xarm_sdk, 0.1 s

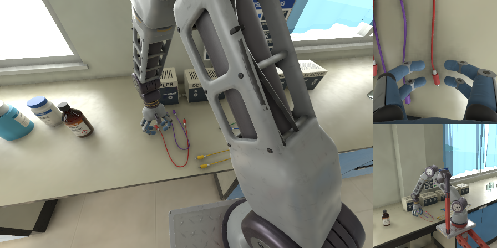R 743 245 16, -6 -2 -100, -29 96 0, 34, tips 18 -25 131, 18 25 131, -18 26 132, -18 -26 132. Base. Head -9 49. Camera 304 178 538, 65 -10 -75, -15 -99 0
arm.set_servo_cartesian([743.3, 245.2, 16.1, 180.0, -3.5, -162.9])
arm.set_gripper_position(226)
arm.move_thumb(18.5, -24.9, 130.8)
arm.move_index(18.4, 24.7, 130.7)
arm.move_middle(-18.4, 26.1, 131.9)
arm.move_ring(-18.4, -26.0, 131.8)
base.move(0.0, 0.0, 0.0)
head.move(-8.7, 48.7)

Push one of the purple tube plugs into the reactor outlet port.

arm.set_servo_cartesian([757.8, 238.8, 38.6, 180.0, -3.6, -162.9])
arm.set_gripper_position(141)
arm.move_thumb(18.5, -20.8, 129.3)
arm.move_index(18.4, 18.9, 128.2)
arm.move_middle(-18.4, 18.6, 128.3)
arm.move_ring(-18.4, -19.4, 128.2)
